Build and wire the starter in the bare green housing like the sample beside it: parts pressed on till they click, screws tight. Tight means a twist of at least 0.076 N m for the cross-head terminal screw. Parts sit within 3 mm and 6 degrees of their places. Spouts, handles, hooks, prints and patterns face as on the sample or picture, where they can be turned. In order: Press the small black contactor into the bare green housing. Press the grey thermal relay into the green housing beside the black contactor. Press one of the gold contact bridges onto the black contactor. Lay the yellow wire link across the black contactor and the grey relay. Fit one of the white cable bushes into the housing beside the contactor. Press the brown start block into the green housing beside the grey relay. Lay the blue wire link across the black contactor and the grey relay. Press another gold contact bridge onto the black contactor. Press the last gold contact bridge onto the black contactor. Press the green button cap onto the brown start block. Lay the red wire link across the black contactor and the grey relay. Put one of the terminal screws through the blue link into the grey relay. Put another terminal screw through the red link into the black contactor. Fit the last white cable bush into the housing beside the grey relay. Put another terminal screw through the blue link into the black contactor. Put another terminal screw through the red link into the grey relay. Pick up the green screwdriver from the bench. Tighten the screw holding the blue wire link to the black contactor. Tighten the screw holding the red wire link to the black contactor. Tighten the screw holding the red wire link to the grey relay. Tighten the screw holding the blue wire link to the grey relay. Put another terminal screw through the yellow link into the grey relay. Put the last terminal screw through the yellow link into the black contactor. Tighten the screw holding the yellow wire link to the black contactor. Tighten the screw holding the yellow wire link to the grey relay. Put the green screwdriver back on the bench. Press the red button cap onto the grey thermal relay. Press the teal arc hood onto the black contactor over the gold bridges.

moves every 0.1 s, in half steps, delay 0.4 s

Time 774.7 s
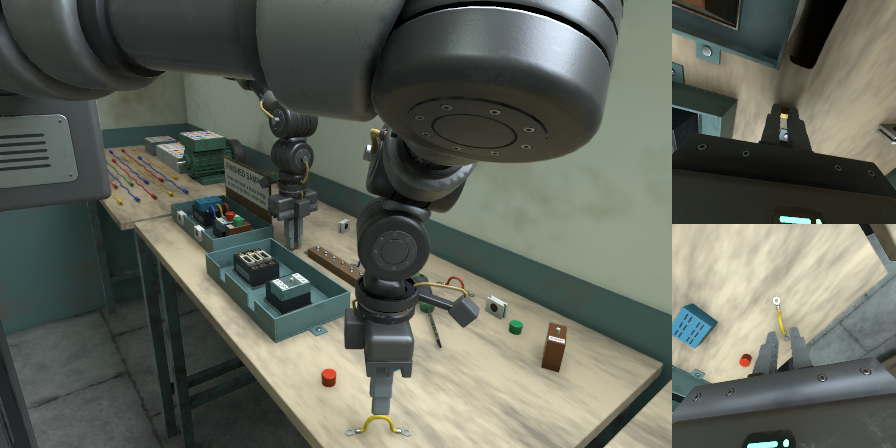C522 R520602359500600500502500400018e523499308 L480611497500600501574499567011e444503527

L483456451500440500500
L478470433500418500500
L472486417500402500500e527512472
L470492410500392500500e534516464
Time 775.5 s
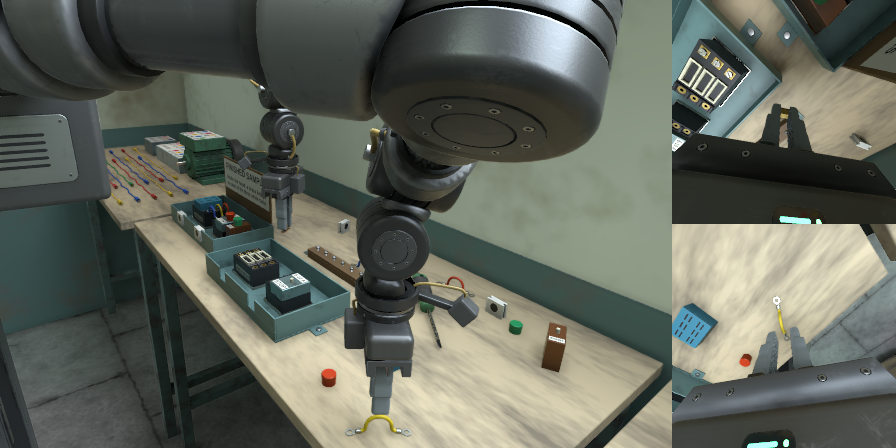C522 R519601359500600500502500400018e523499308 L475595481500600501518499598011e447497524

L489510468500456500500e522496469
L493510481500476500500e514494479
hold
hold
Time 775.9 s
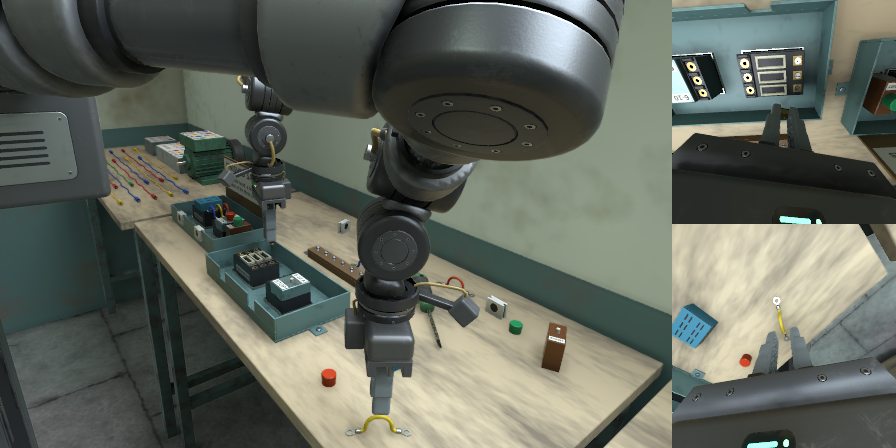C522 R519602359500600500502500400018e523499308 L469596465500600500453500588011e453501516

L499500502
hold
hold
L498506499
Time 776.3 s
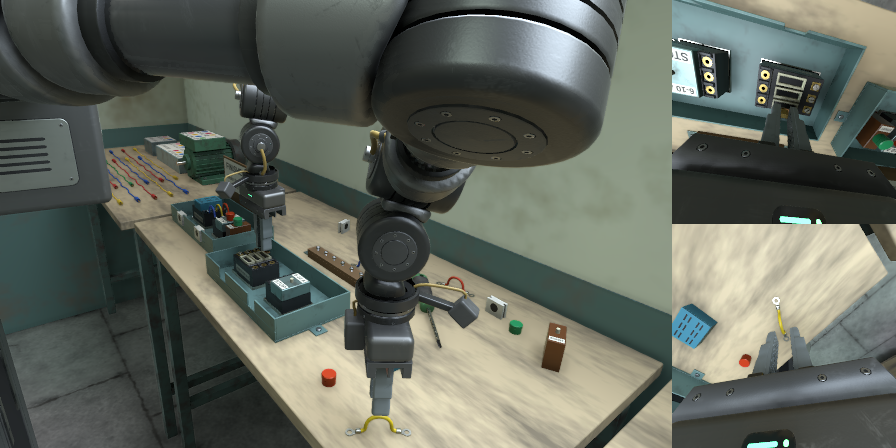C522 R520602359500600500501500400018e523500308 L468598462500600501440499580011e455500513

L498512499
L498518499
L498520499498498499500
L498518499
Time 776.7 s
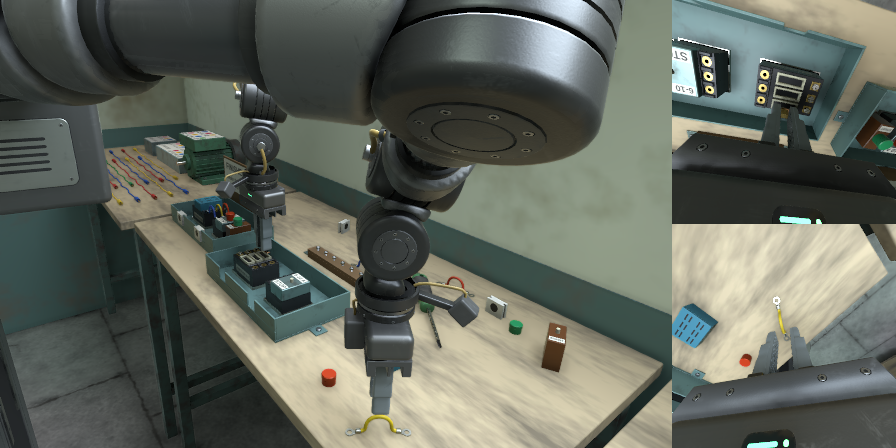C522 R519601359500600500501500400018e523500308 L468598462500600501440499580011e455501513

L498522499
hold
hold
L498518501
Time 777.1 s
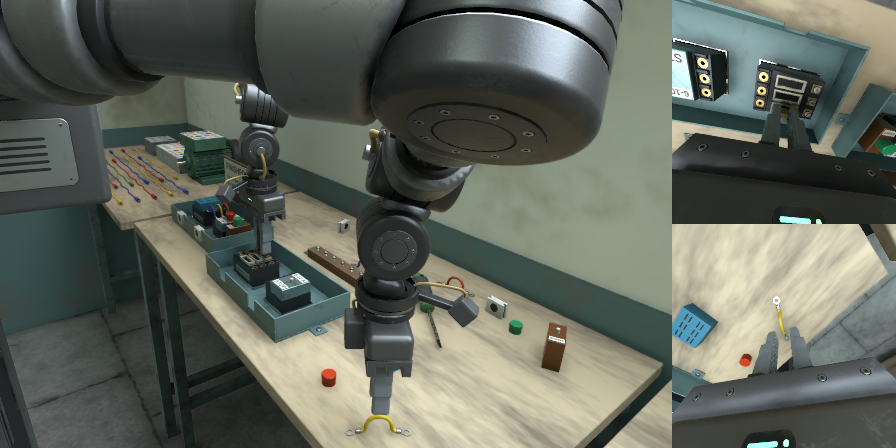C522 R519601359500600500502500400018e523500308 L468600462500600501440500580011e455503513

L498514501
hold
L499512502
hold
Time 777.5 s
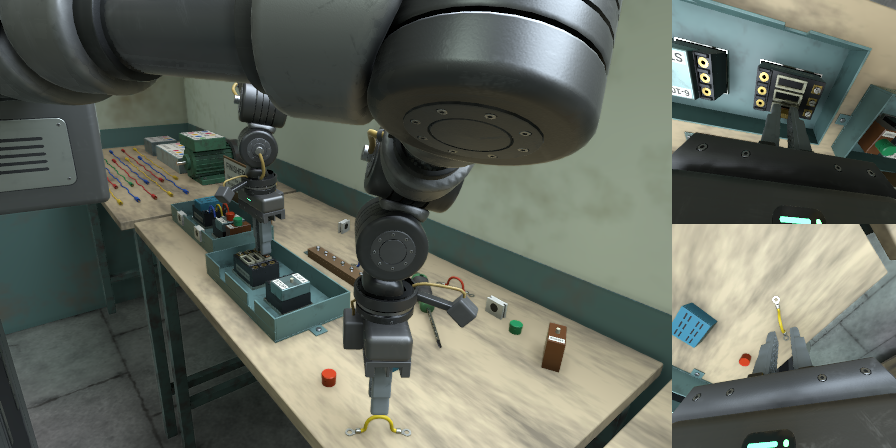C522 R519602359500600500502500400018e523500308 L468600462501600501440500580011e455503513

hold
L500506500
L500500500
L500492500
L498486499
L498488499
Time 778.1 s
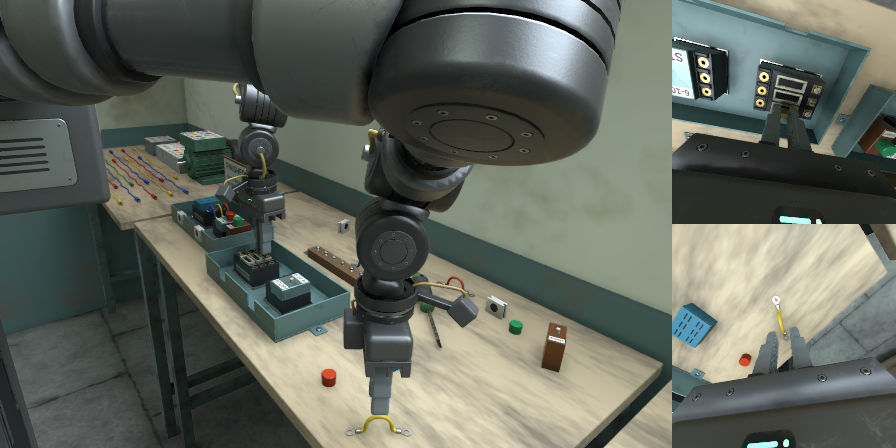C522 R519601359500600500502500400018e523500308 L468600462500600500440500580011e454503514

hold
hold
hold
L499504502500502500500
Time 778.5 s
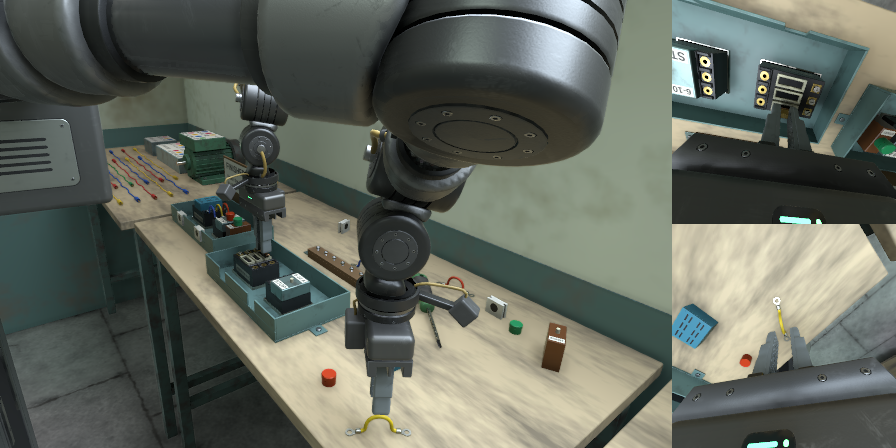C522 R520601359500600500502500400018e523500308 L468598462500600500440500580011e454501514

L498510499
L498516499
L498520499
L500518500
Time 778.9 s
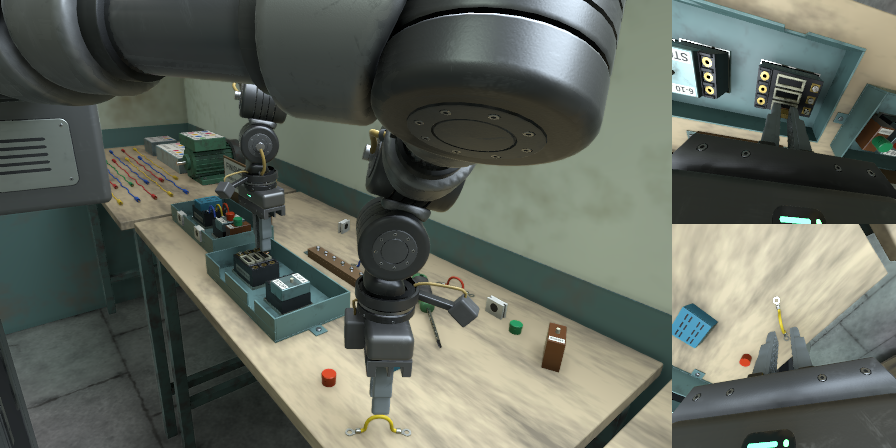C522 R520601359500600500501500400018e523500308 L468598462500600500440500580011e454501514

L500514500
L500512500
hold
L500508500499500502500
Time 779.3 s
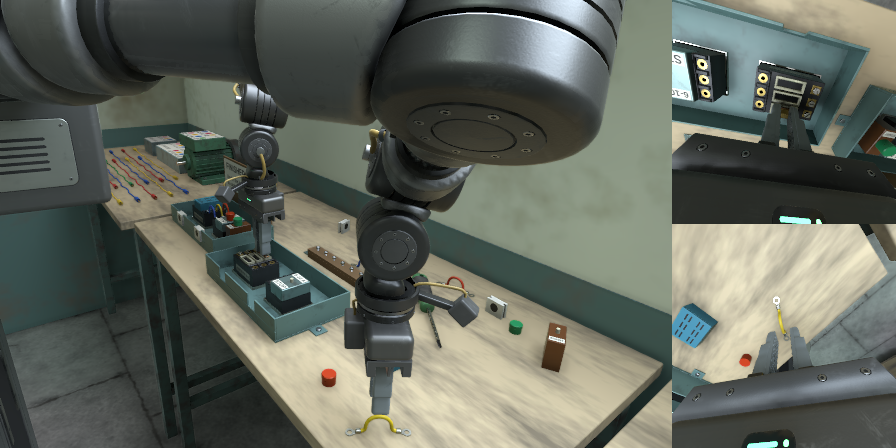C522 R519601359500600500502500400018e523500308 L467601462500600500440500580011e454504514

L500504500
hold
L500502500
hold
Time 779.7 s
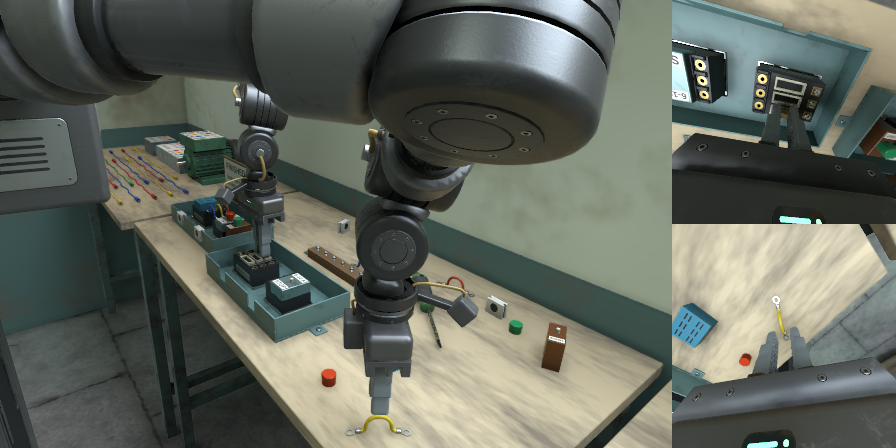C522 R519601359500600500502500400018e523500308 L467601462500600500440500580011e454504514

hold
L500502500502500501511
hold
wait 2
R499506502 L499496502
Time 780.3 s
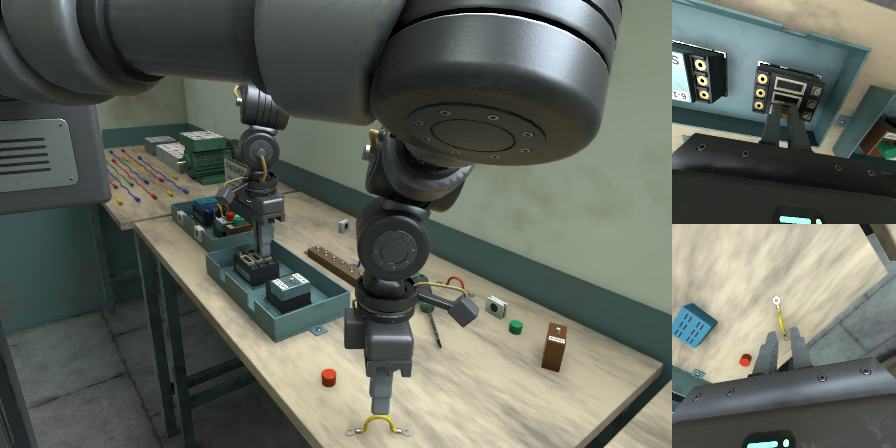C522 R519601359500600500502500400018e523500308 L467601462499600500440500580011e454504514

R501516504 L499486502
R503528505 L503472505
R503536503 L509462511500498500500
R502536501 L521460529500494500500
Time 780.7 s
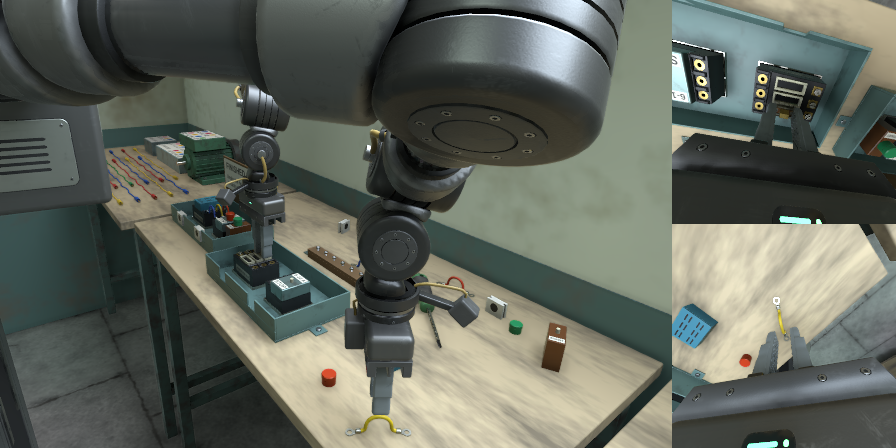C522 R520602359500600500501500400018e523500308 L468601462499600501440499580022e455504513

R500526500500498500500 L535466552500492500500
R500514500502498501482 L552478578500488500506e471470542
L565498598500484500500e469486541
L573510613500482500500e470500537
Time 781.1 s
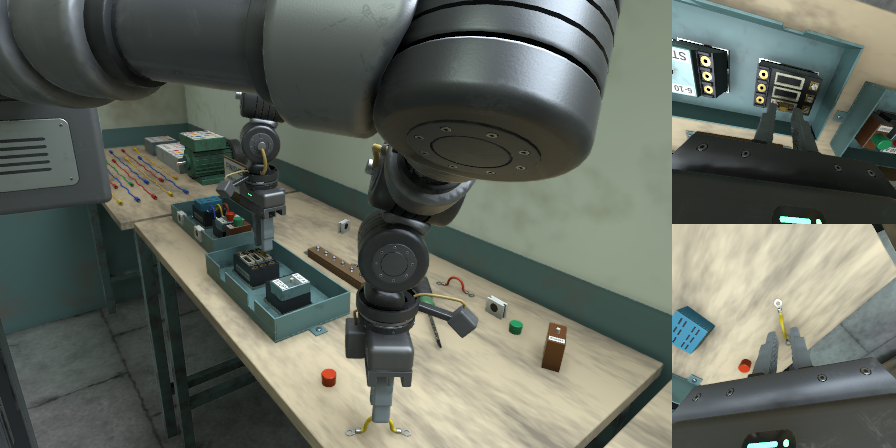C522 R520607360500600500501500400018e524504310 L469596463499600500440499580022e453499515

L576518616500482500500e479508529
L580514617501482498500e487508515
L580516617501482498500e501510504
R498500499 L576518616501482498500e509516490
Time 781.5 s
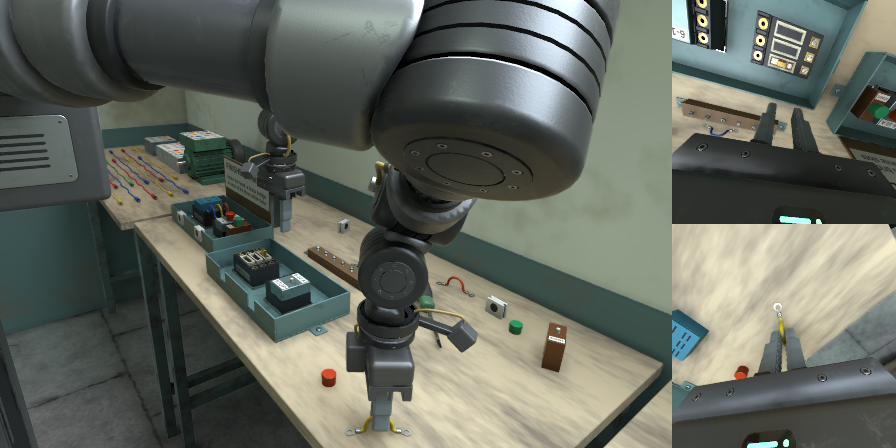C522 R520610359500600500502500400004e524505309 L479593479499600500433499574028e448496523

L577518612501482498500
L569522599502484499500
L557524583502486499500
L540520556502490499500
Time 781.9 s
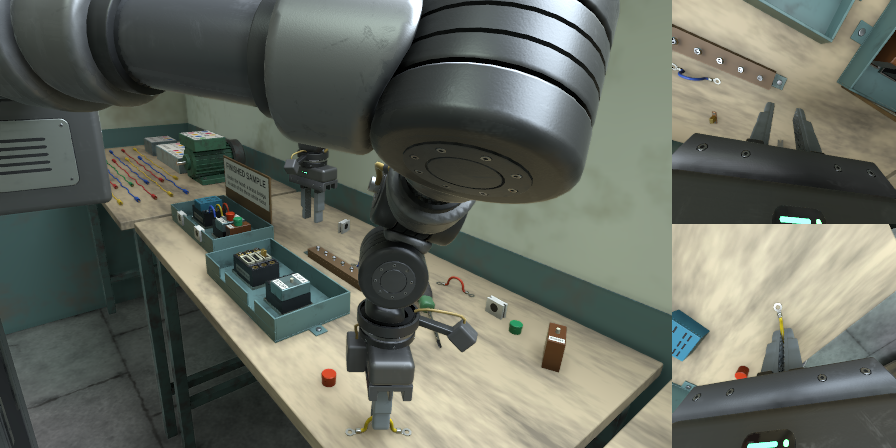C522 R520610359500600500502500400004e524505309 L495596503499600499424500565028e447498524

L523518530
L511512512
hold
hold
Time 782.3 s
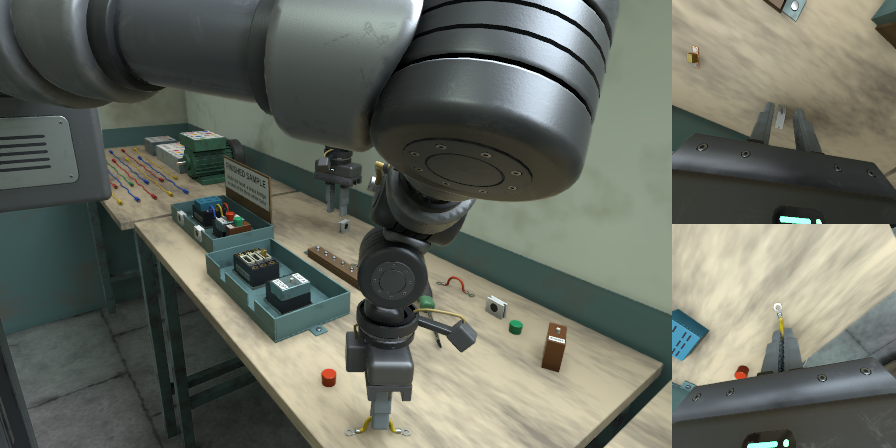C522 R520610359500600500502500400004e524505310 L508600522499600500418500557028e453504516

hold
R498492501
R496484505500502500500
R489472522500508500500
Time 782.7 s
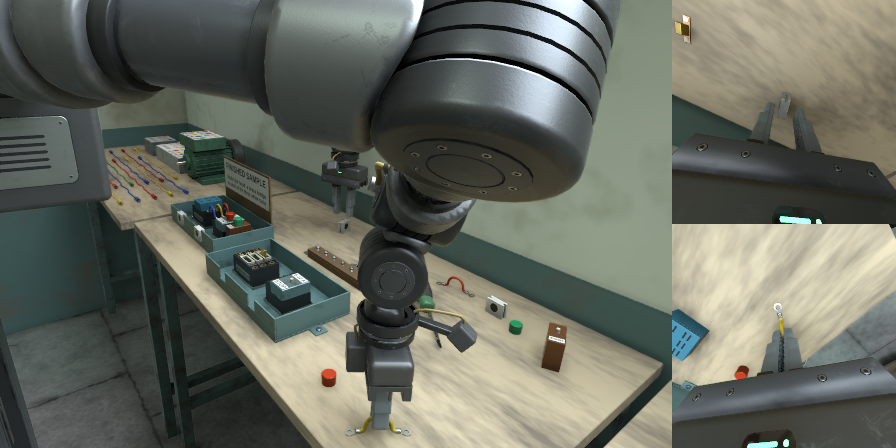C522 R520610359500600500502500400004e524505310 L510602524500600500417500556028e454506513

R480466540498514499500
R464464566498520499500
R453466590500528500500e533486595
R443470608500534500500e534488627
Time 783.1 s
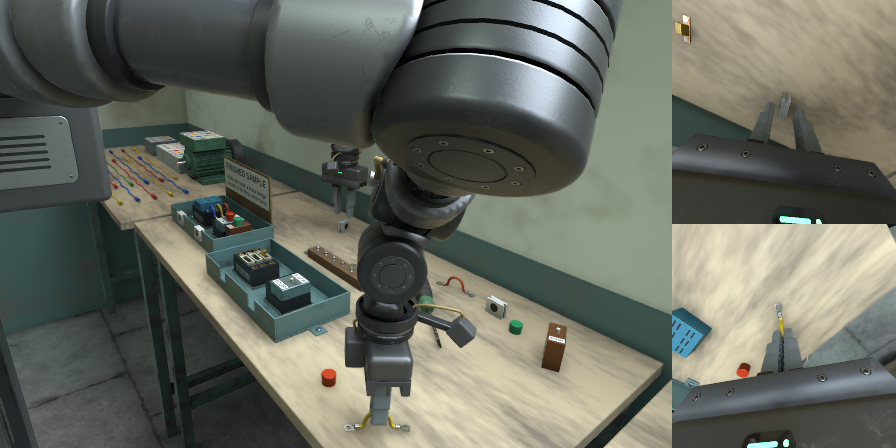C522 R519607361500600501500501400004e524503310 L510602524500600501417500556028e454506514

R438474617499538502500e529488644
R437476621499538502500
R437476621500538500500
R435478621500540500500
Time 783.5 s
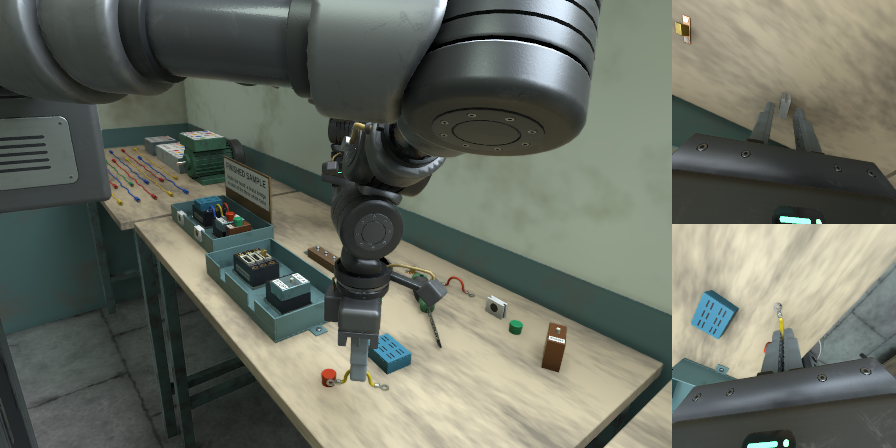C522 R511600377500600500483500401004e530501328 L510602524500600501417500556028e454506514

R436478619500540500500e481490649
R435478623502540501500e470488643
R437476623502540501500e460486636 Le500498500
R435478621500538500500e452486630
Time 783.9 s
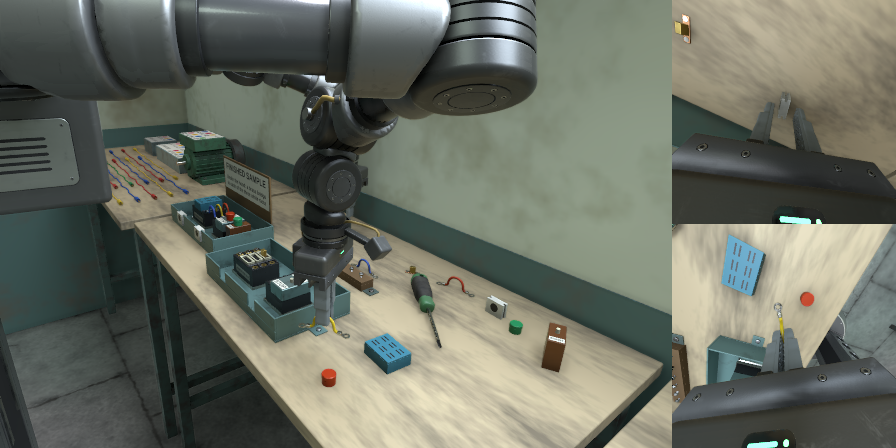C522 R498596401500600500458500409004e531499358 L510602524500600500417500556028e454506514

R437480617500538500500e443470625
R444488605502534501500e442472606
R454500586502528501500e449494581
R467514561502520501500
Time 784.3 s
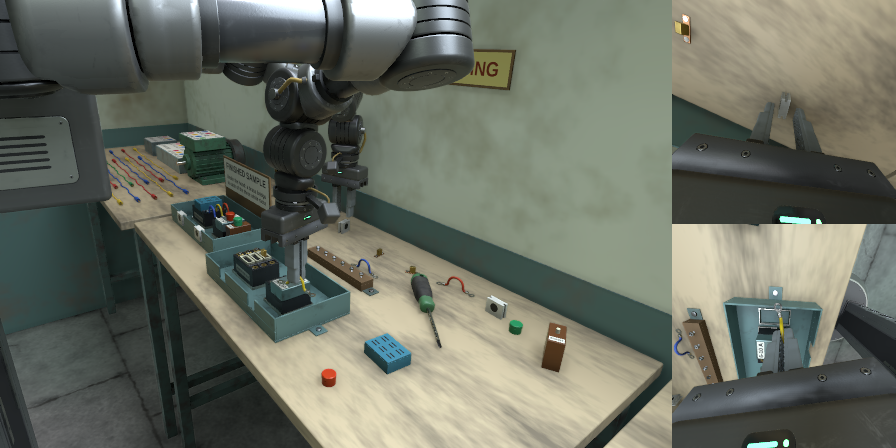C522 R486592425500600500435500424004e524497386 L510602524500600501417500556028e454506514

R480522538500514500500
R492524519
R496520505 L500500500
R500512500
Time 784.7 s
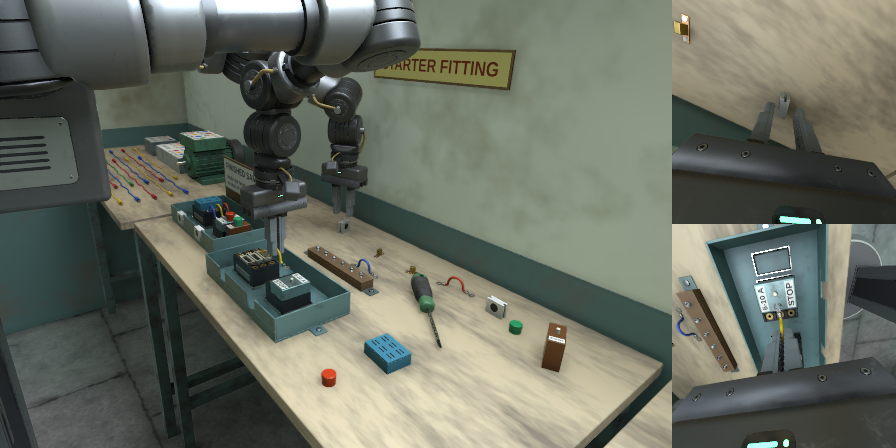C522 R476591443500600500422500438004e514495403 L510602524500600500417500556028e454506514

hold
hold
hold
R501502498
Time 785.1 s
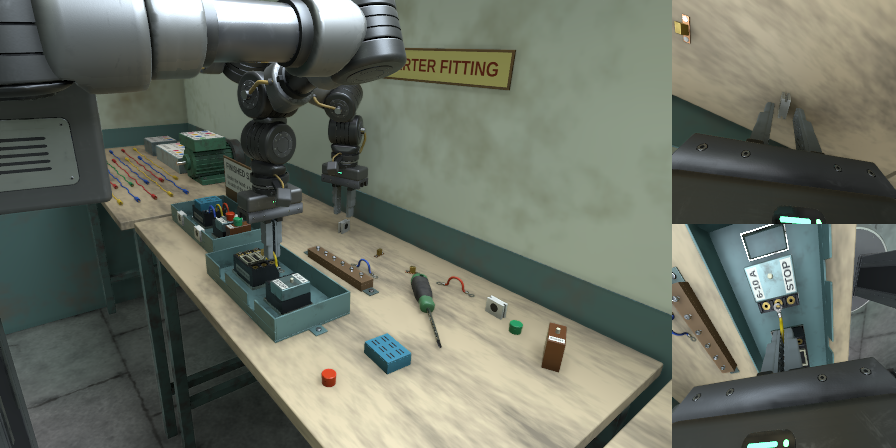C522 R475595445500600500420500440004e512498406 L510602524500600500417500556028e454506514

R501506498501500498500
R499512498
R498516499
R500514500
R500510500
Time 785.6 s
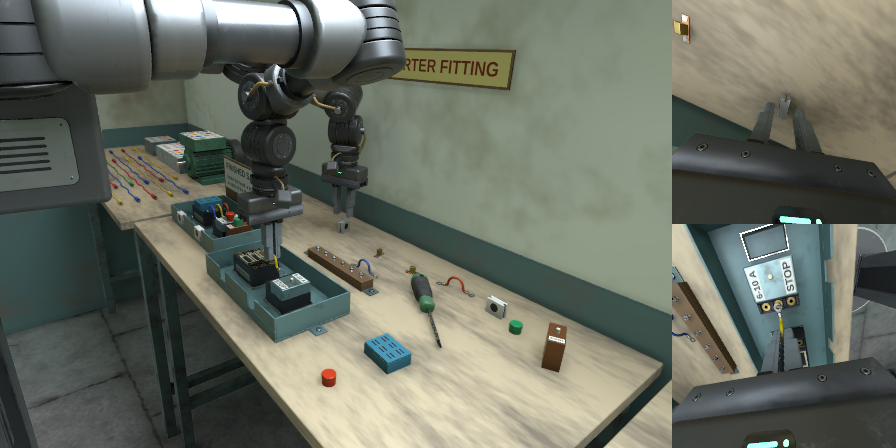C522 R475596445500600500420500440004e512499406 L510602524500600500417500556028e454506514

R500504500
hold
hold
R500500500500500500510
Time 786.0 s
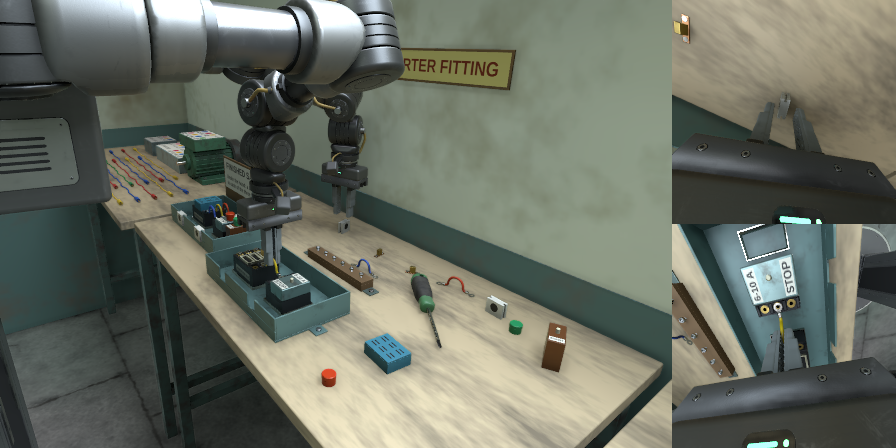C522 R475598445500600500420501440004e512501406 L510602524500600500417500556028e454506514

R500500500500500500505
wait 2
R500496500 L501502502
R498486499 L502506507498498499500
R503474497 L504516509
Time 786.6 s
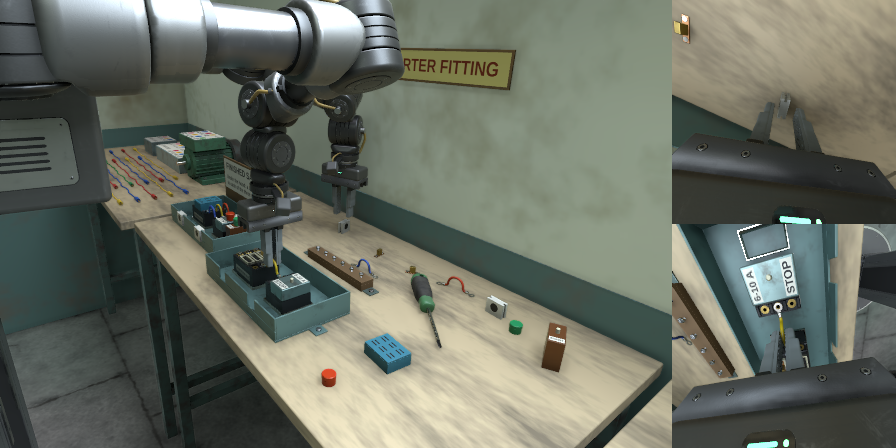C522 R475598445500600501420501440008e512501406 L510602524500600500417500556028e454506514

R510462495500498500500 L504528507
R529458488498496499500 L503536503
R550460477497494497500 L502536501
R579470467495490496540 L500528500
